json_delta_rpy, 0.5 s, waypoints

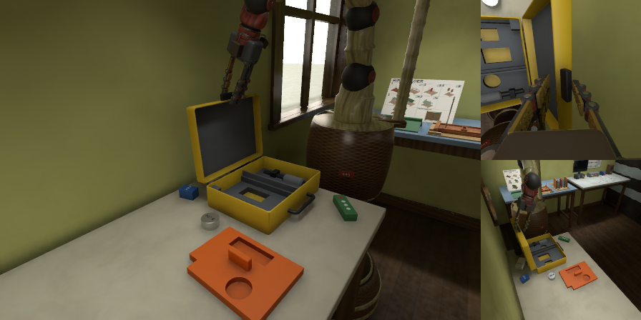R 475 -395 335, -13 -38 -91, -30 -86 40, 40. Base. Camera 1261 -68 454, -86 -33 -38, -35 94 -2

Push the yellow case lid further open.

{"arm": {"position": {"x": 18.0, "y": 50.5, "z": 3.1}, "rotation": {"roll": 0.3, "pitch": 0.0, "yaw": 0.1}}}
